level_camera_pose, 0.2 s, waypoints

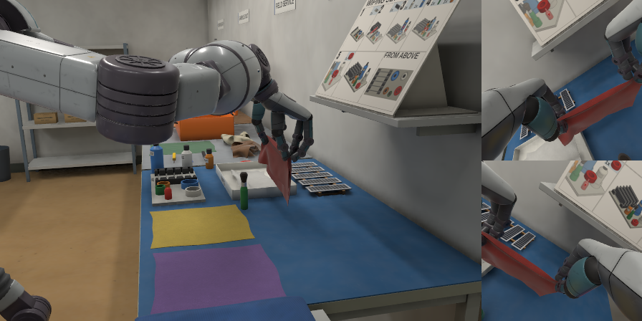R 124 265 1112, 0 100 1, 98 0 21, 0, tips 21 47 154, 30 66 156, 6 64 155. L 81 267 1304, -1 100 0, -98 -1 -20, 0, tips 22 -47 152, 29 -66 154, 6 -67 154. Base. Camera 455, 0 25 97, 100 2 0
R531566528500600501598500521000t500500500i500500500m500500500 L520567576499600500402499480000t500500500i500500500m500500500 B500500500

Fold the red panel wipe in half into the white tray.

R529566538500600501598500521000t501513496i499492496m500496499 L518566586499600500402499480000t500494498i500505498m500501500
